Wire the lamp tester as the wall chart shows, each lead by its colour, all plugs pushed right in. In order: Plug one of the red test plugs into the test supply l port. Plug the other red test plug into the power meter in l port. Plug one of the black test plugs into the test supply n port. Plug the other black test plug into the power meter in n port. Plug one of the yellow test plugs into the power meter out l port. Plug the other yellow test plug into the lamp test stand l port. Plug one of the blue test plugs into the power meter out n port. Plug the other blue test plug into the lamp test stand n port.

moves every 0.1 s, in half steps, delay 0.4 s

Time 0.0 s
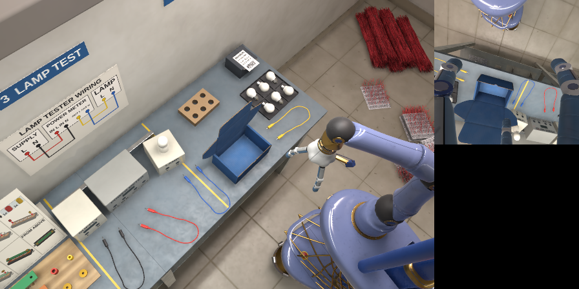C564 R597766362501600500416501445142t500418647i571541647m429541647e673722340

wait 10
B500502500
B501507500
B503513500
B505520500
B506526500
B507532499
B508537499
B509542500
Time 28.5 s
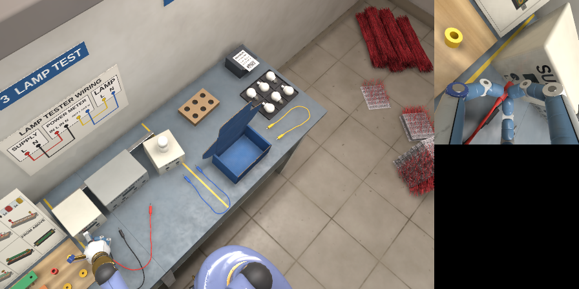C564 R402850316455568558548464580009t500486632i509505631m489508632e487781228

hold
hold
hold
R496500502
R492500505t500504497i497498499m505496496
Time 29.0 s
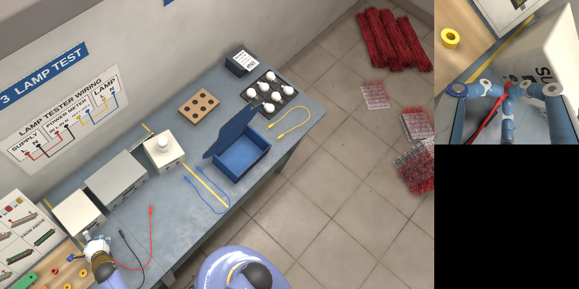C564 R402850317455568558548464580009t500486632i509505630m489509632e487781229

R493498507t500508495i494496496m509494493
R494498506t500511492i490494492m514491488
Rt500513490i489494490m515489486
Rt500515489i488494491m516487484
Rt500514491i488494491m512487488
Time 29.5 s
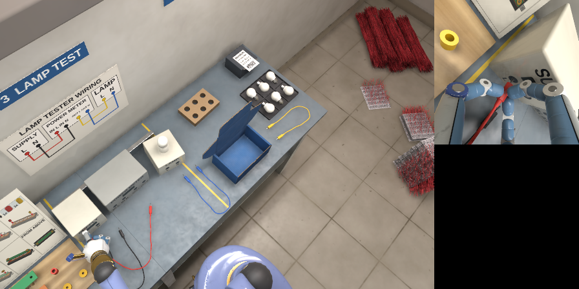C564 R401850317455568558548464580008t500487632i508504630m490509631e486782229

Rt500514491i486493489m513487488
R500500500t500498503i504502505m495497504
R497498505505500503500t500502500i496498499m503492498
R492496512510500506500t500498503i504503504m497499503
R493496507507500507500m498500502
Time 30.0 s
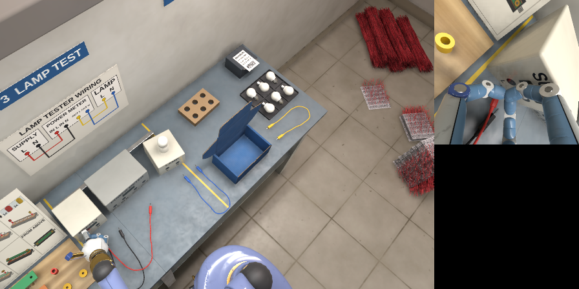C564 R400850318455568558548464580000t500492629i504502628m496508628e485782230

R500500500498500499500i505504503
Ri506504503
Ri506504504m500499500
hold
Ri506505504
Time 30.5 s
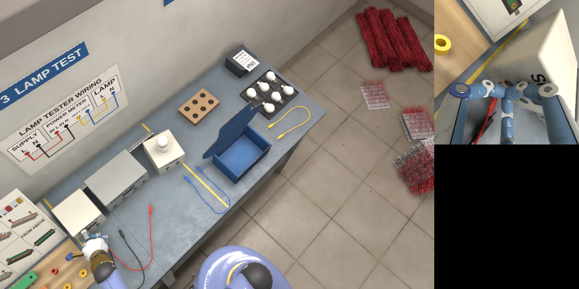C564 R400850319453564561549462578002t500490633i505503630m491506633e486783229

R502496501t500498500i509506504m498501500
R514490500498496499500t500492500i516510504m493504500
R529486499497490498500t500490500i519512503m491505500
R528490501495482497500i517511501
R519494503493474493500i508505500
R518498505491472492500i498498499
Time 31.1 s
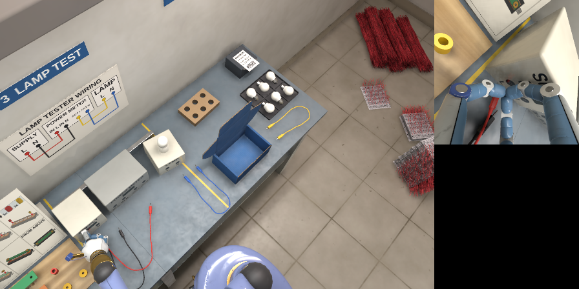C564 R401850318454566560548462579006t500488633i509505632m490506633e486780229

R518494502492466490500i494496499
R517486499492458490500i494496499
R515482498490450489500
R517482499491446487500i498499500
R524486499491450487500
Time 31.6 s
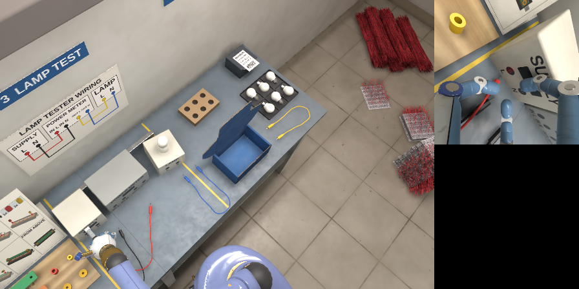C564 R407849318446571545528464589030t500479633i524514633m482510633e493748261

R531484496494466491500
R531486496496482495500
R519494496498492496500
hold
hold
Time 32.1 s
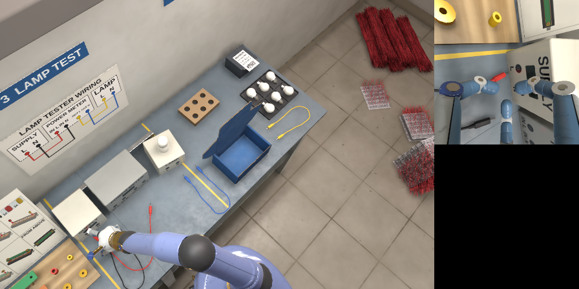C564 R412845317440578516484468594026t500479633i519511633m482510633e506737292

hold
R486518503t500498500i501500500m498501500
R469534504
R461542506m499501500
R462542504
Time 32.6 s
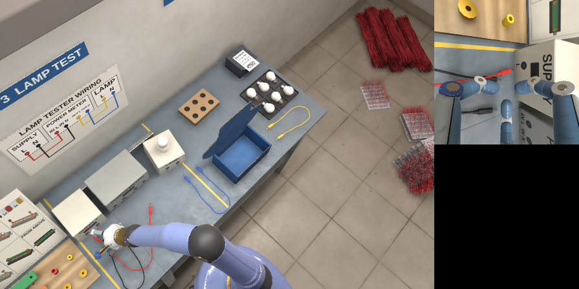C564 R415843316441580512478470593026t500479633i519511633m482510633e508736293

R467540503499502502500
R476538501
R485528502
R492520502500500500500
R497510501
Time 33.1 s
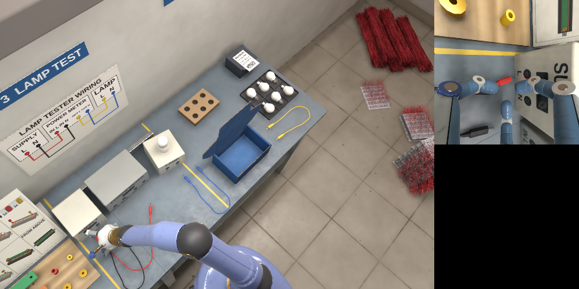C564 R407853317441580512478470593029t500477633i519511633m480511633e498745297

Ri501501500
Rt500499500
hold
R499506502t500502501i498499500m502498500
Rt500508501i493496500m507495500
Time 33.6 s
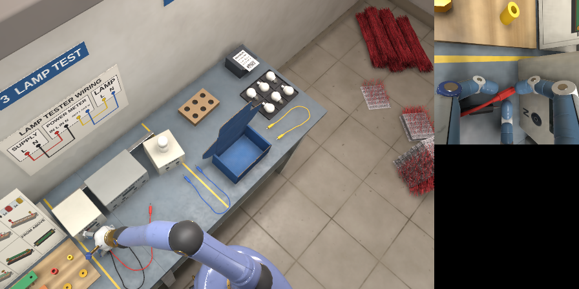C564 R404858317441580512479471593029t500478632i519511633m481512633e495748299

Rt500512500i490495500m510493500
Rt500502499i497499499m502498499
Rt500502498i496498497m504497496
Rt500502497i495497495m506495494
Rm505496496
Rt500504498i496498498m505495497
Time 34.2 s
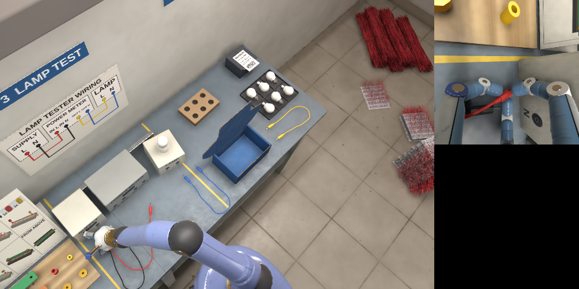C564 R404859317441580512479471593013t500486633i512507632m487509633e495748299

R500504500
hold
hold
hold
hold
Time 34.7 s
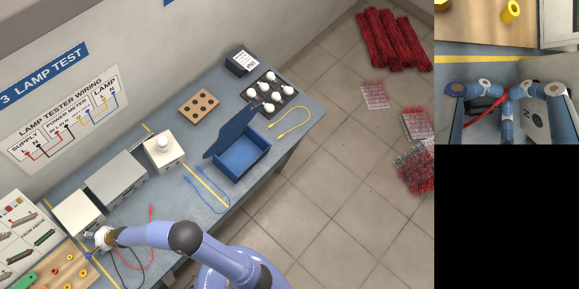C564 R404859317441580512479470593010t500486631i509505629m489508631e494749299

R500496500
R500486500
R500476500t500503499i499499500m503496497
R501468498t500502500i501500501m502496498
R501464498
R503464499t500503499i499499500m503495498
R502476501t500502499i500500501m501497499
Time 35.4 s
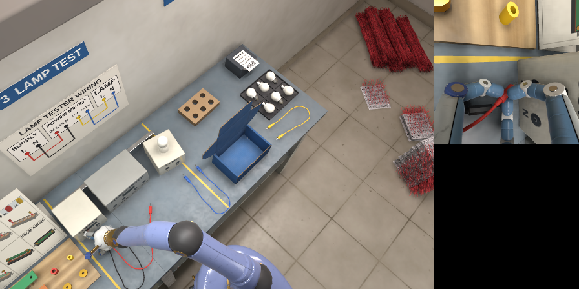C564 R404857317441580512479470593009t500486631i508505629m489508632e495747297

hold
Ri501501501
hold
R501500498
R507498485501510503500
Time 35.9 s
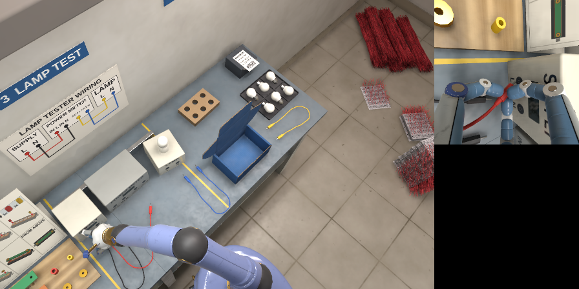C564 R404850317441580512479471593009t500486632i509505630m488508632e498743293

R512498474503520507500
R512500474505534510500m502496499
R510502480506544513500t500503498i499499499m503496498
R508502479507550514500i498499499
R507500481510548514500t500504498m504495497
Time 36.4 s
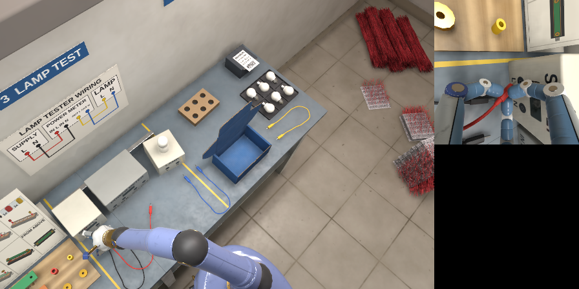C564 R406849314440578520490469594010t500486632i509505630m488508632e498742288

R509496475510536511500t500505498i497499498m505495496e493530384
R512496474507524507500t500505497i497498498m506494495e503518426
R510500485e501510461
R504502493502504501500i498499499
Rt500503499i501500501m503495497
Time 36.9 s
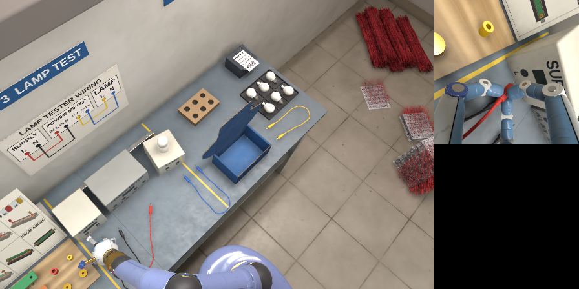C564 R408849309444569547530464588008t500487632i507504629m488507632e495747258

hold
R499502502499500497500
R491512503494494491500t500503498i501501501m503496497
R484524506488488485500
R483530508484484480500
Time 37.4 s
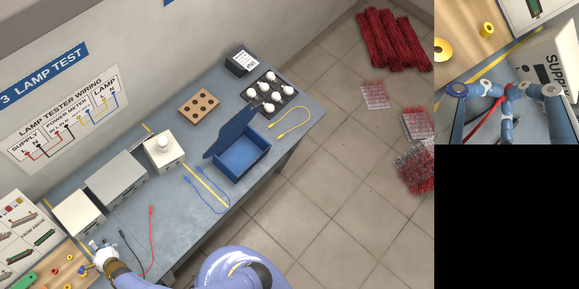C564 R409849307445568549534464587008t500487632i507504629m488507632e495748253

R486528507482484479500
R491524503487488487500i499499499m503495497
R494520501494494494500m503496497
R498516499497498498500t500501500i499500500m500498500
R501514503t500499500i500501500m497499501
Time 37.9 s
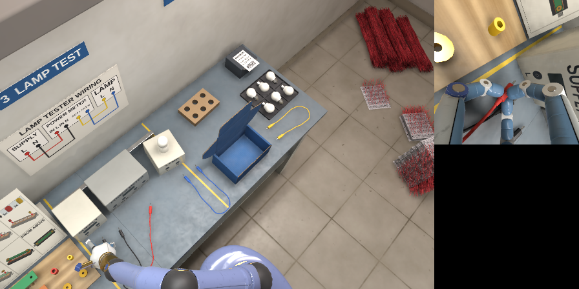C564 R406856308452580537520469593008t500487632i508505630m488508632e491747274

Rt500499500i501501500m495500502
Rt500498499i502502500m493501502
Rt500498499i503502500
R498508503t500494500i506504501m488504504
Rt500495500i506504501m485504504
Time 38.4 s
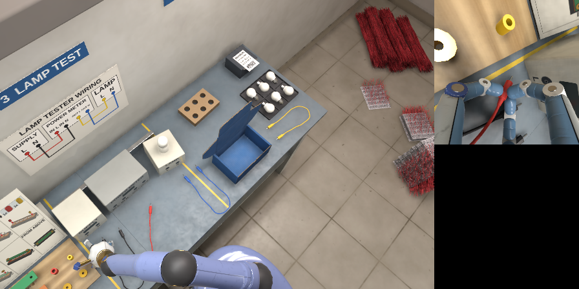C564 R405858308454582534516470594008t500485633i509505630m494510630e491748279

Ri505503502m483504505
Ri504502502m483503506
Rm483502506
Rm483501506
Rm483500506
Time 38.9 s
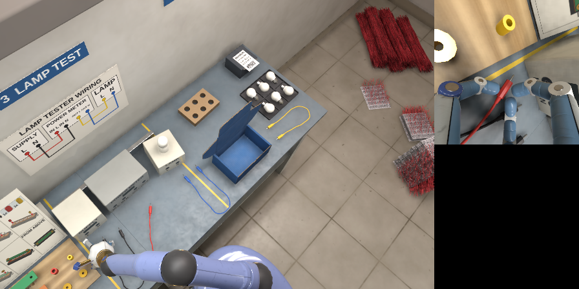C564 R405857308454582534516471594021t500479632i516509631m490513629e491748279

Rm491497502
Rm493496502
Rm495496501
R501500498497494501500m496496502
R501496498498486499500m497496502
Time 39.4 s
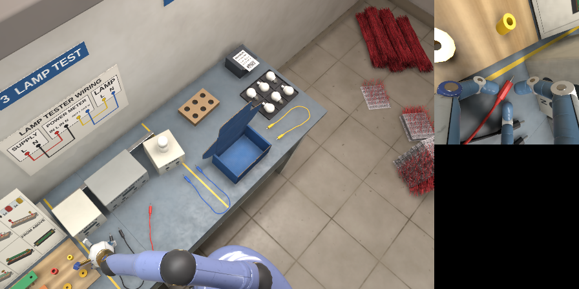C564 R405858308454582533516471594030t500479632i518510633m477514634e490748279

R501496498498484499500m499496501
R501500498498486499500m500497500
R500504500m502497500
R498508499500496500500
R498508499m502498500
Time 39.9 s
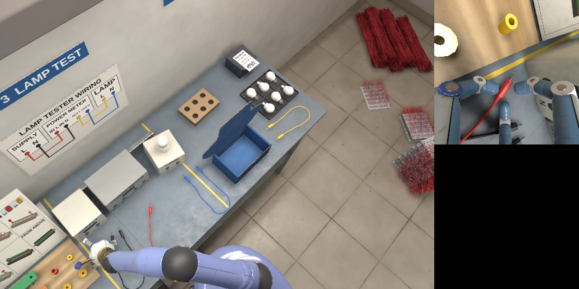C564 R405858308452583529508472596030t500479632i518510633m475510635e492747282

Rm502499500
R498506499m501500500
Rm501501500
Rt500501500i499499500m502500500
Rt500506501i494496500m507498500
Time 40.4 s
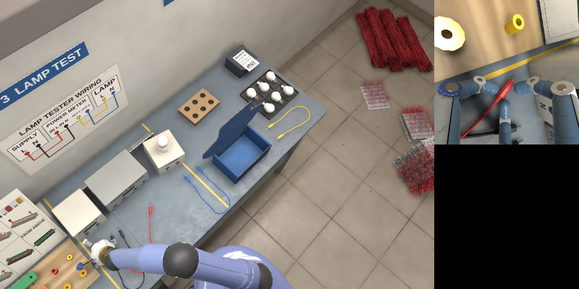C564 R406859308451583527504472596026t500479632i518510633m481508633e492747283

R499504502t500508501i493496500m507497500
R499506502t500502499i497498498m503499498
R499506502t500504497i494497496m506497496
Rt500505497i493496495m507495495
Rm506496497
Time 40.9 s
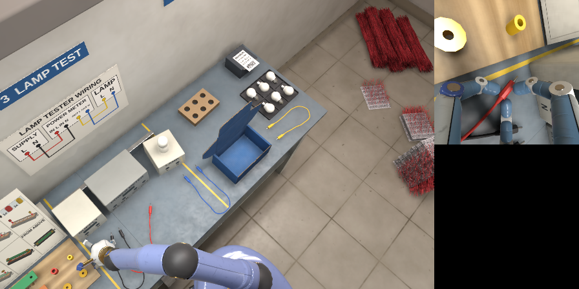C564 R405859308451583526504472596016t500484633i514508633m486508633e491747283

R501498503i496498499
R501488503i499499500m505495496
R499476502t500503498i501501502m504495497
R500470500i502501502m502495498
R502466501
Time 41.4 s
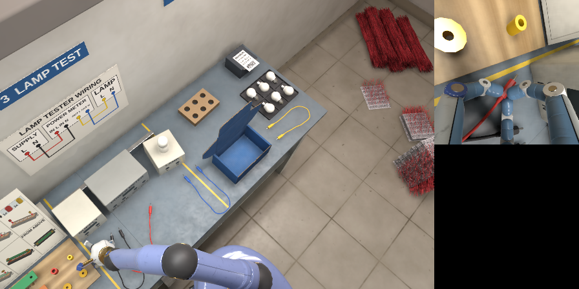C564 R405859308451583526504472596008t500486632i508504628m489508632e491747283

R503464499
R502474501
R502490501t500502499m501496498
Rt500501499
hold
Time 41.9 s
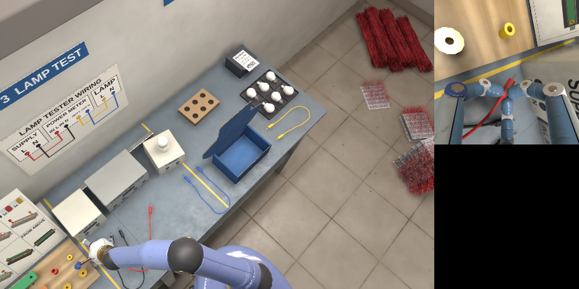C564 R405851308451583527504472596009t500486632i509505630m489507632e496743287

hold
R504500500501518503500
R509498501502538504500e490502446
R508498498502544504500e486508444
R506498499504544505500t500503498i499500499
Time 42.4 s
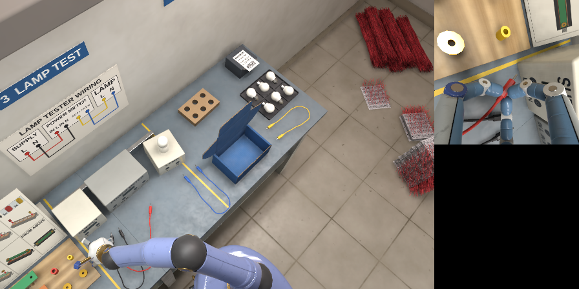C564 R406850308451583527504472596010t500485632i509505630m488506632e497743288

R507498500505544503500m503496498
R511500498505542503500t500504497i498499498m503496497
R507500500503524502500i497499498m504495496
R503500499502508501500t500505497i497498498m505495496
Rt500503499i501500501m502496498
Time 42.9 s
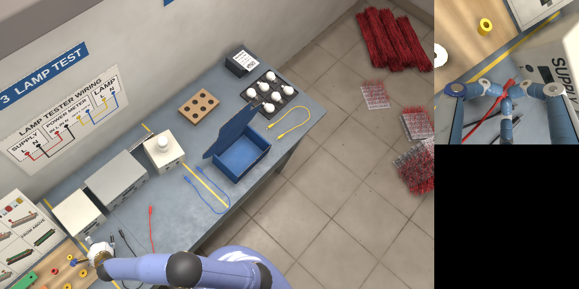C564 R408849309462580546541470586010t500485632i509505630m488506632e493745276

Rt500503498
R499498502
R488500511
R477502521
R477502521
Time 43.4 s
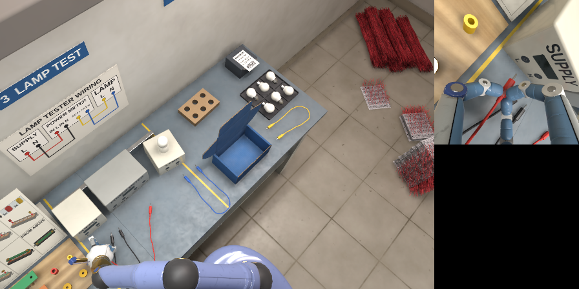C564 R409849309467579551551470580008t500485632i508504629m488507632e492746273

R483500515
R492498509500500500500
hold
hold
R497500501
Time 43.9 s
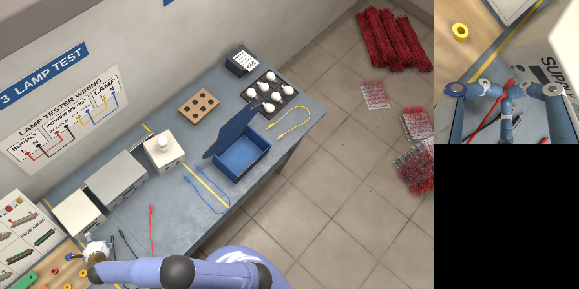C564 R405850313467579551551469580009t500485632i508504629m488507632e489749276

R493500503
R494502506i499500499
R498502506
R498504506
R498504506t500502499i501501501m501497498
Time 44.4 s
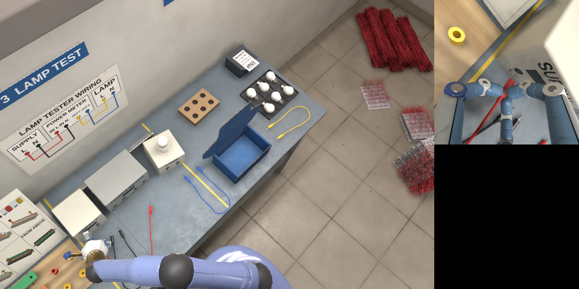C564 R404850314467579551551469580009t500485632i508504629m488507632e489750277

R500504504i502501502m501497499
R500502504
R500500504
R497498505
Rm502497498
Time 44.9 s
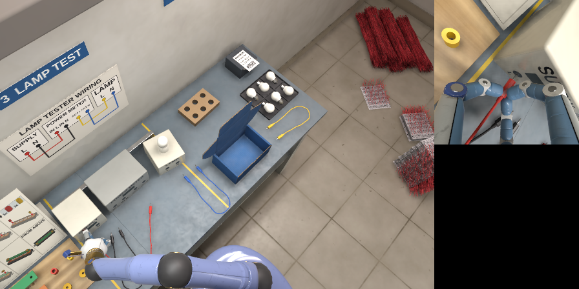C564 R403851315467579551551469580009t500485632i509505630m488507632e488751278

Rm501498498
Ri499500500m502497498
Ri501500500m501498498
Ri499499499m503497498
R496498502t500505498i496497497m506495496
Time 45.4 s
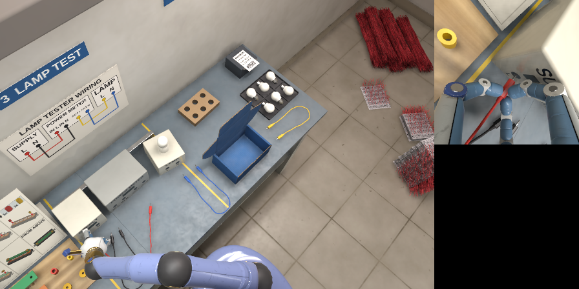C564 R403851316467579551551469580010t500485632i509505631m488506632e488751278

R494498506t500506497i495497496m507494495
R494498506t500507495i494497495m509493493
R494500506t500509494i494497496m511492491
Rt500510493m513491490
R497500505t500512492i495497499m515489488
Rt500513490i495497498m516488485
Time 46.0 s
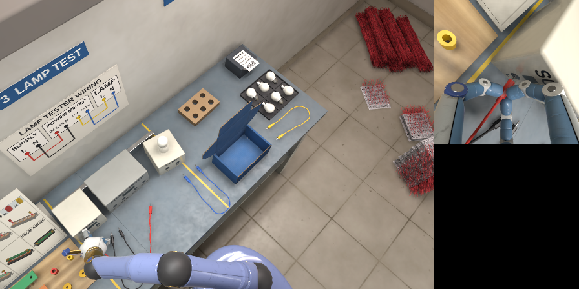C564 R402851316467579551551469580008t500486632i506503628m488506632e487752279

Rt500514489i495497498m517488484
Rt500512491i496498498m514490487
R499500502t500505497i498499500m506496496
Rt500499500i501500500m499500500
R500500500505496503500i501501501
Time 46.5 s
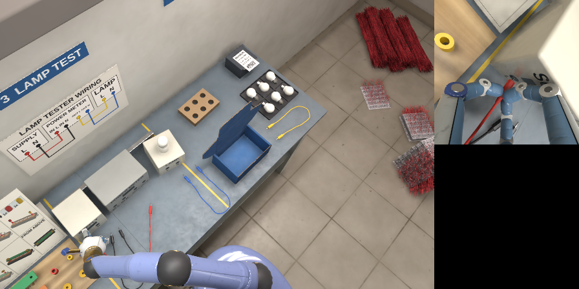C564 R401850317467579551551470580005t500486632i503501625m489506632e487752279

R502500497509490508500t500498500i503501501m498501500
R504502493517484514500t500497500i503502501m498501500
R508502491524480518500t500496500i504502500m497502500
R509502487523478520500t500498500i505503502e504516391
R510504488522480517500i507504504e503520410
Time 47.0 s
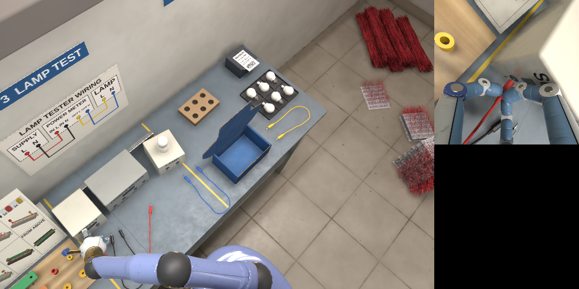C564 R401851317463577552549468581007t500484633i504502626m487507632e488751276

R506504490515486510500i507504505e501514453
Ri505504504e500506486
Ri504503503
hold
Rt500502500i500500501m501499500
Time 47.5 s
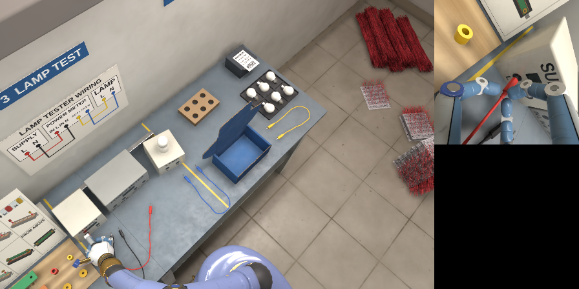C564 R403851314443560557539459582017t500481633i512506629m484509632e489754256

R502502501t500506500i496498501m504498500
R503504502499500502500
R503504502t500505500i496498500m504498500
Rt500504500i495497500m504497500
Rt500504500i500500499m504497500
Rt500505500i500500499m504497500
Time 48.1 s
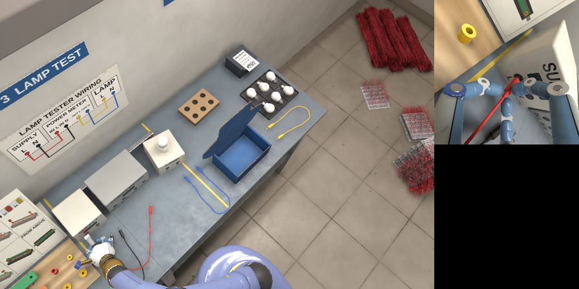C564 R403852314442559556539460583013t500486633i513507633m487508632e489754256

Rt500502499i495497497m503498498
R499498502t500504497i492495496m506496496
R498496503i491495496m507496495
R497496505i494497497m505497496
R493496507i495497497m505497496
R490498512i495497497m506496496
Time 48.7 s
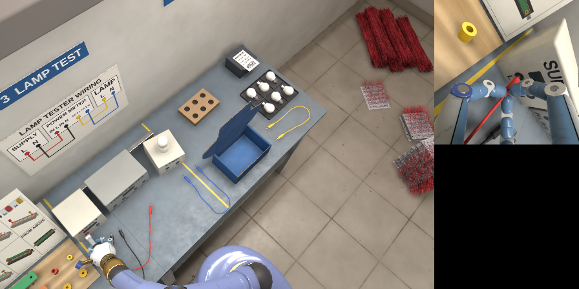C564 R403852314442559556540460583006t500490633i511506632m490506633e489754256

R488498516t500505496i494497496m508496495
R485498516t500505497i495497497m507497496
R485498516t500505498i497499499m506498497
Rt500505498
R492500512t500502498i500500501m505499498
